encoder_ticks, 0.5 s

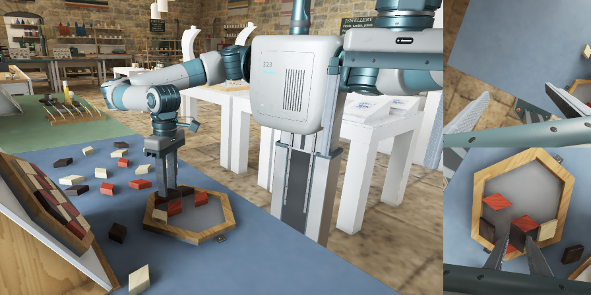R joints 72 36 -80 123 -103 97 -23, 485 -137 64, 0 0 -100, 95 31 0, 38. L joints 107 64 -83 112 -74 108 -105, 506 380 316, 0 0 -100, 40 -92 0, 128. Torso joints 731. Base. Camera 956 476 458, -71 -62 -33, -66 75 2
2872,2463,1135,3449,881,3150,1781,38,3271,2771,1103,3321,1208,3272,853,128,731,0,0,2048

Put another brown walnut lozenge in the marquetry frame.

2859,2466,1126,3448,862,3141,1770,35,3271,2771,1102,3321,1208,3272,853,128,730,0,0,2048
